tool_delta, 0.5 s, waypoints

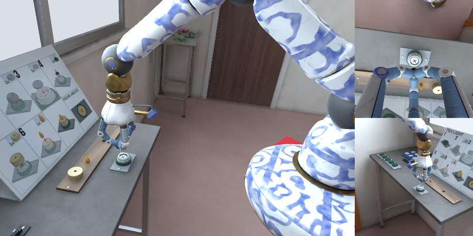R -131 429 592, -1 100 0, -53 0 -85, 0, tips 0 -8 132, 7 4 132, -7 4 132. Camera 487, 4 48 88, 100 -8 0

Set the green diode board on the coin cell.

R504499503500501500501t500504497i494497496m506496495
